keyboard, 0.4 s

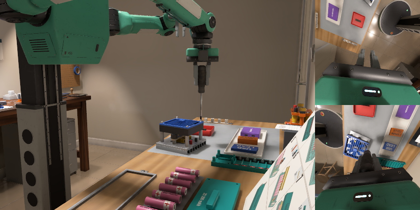R 161 68 988, 0 100 0, 100 0 -5, 29. L 107 -133 1274, -1 100 -1, -98 0 18, 18. Base. Camera 309, 0 15 99, 100 1 0

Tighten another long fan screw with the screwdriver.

R> r6 q37 x29
